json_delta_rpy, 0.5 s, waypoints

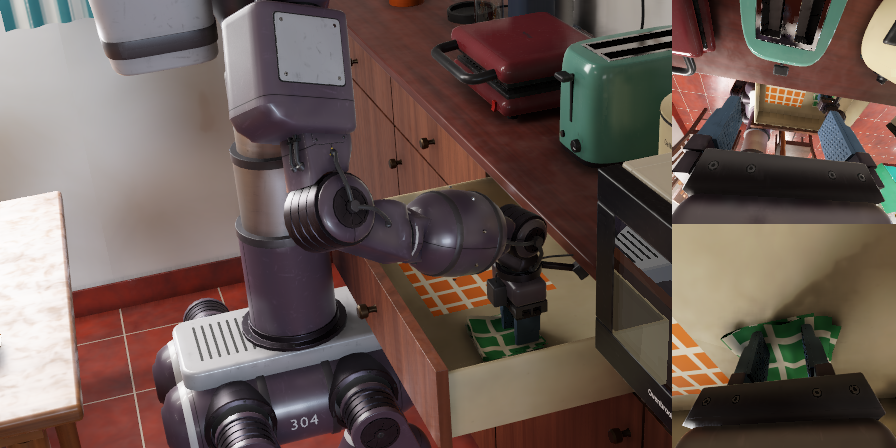R 332 -345 714, 1 1 -100, 0 -100 -1, 41. L 546 -76 1181, 0 0 -100, 0 -100 0, 94. Camera -241 -1704 1670, 19 87 -45, 96 -26 -10

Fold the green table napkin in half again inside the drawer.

{"right": {"position": {"x": -0.9, "y": 4.0, "z": -3.0}, "rotation": {"roll": 0.4, "pitch": 0.1, "yaw": 0.0}, "grip": 0.54}, "left": {"position": {"x": 0.1, "y": -0.4, "z": -0.1}}}
